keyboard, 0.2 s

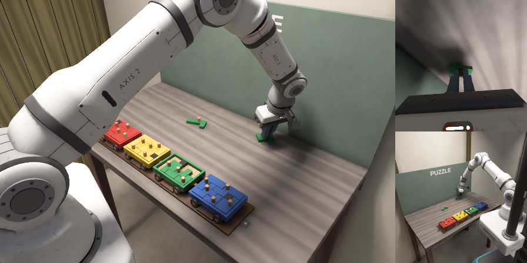R 200 563 761, -11 96 27, -93 0 -36, 9. Base. Camera 589, -2 58 81, 100 3 0

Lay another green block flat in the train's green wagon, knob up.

> r1 x9
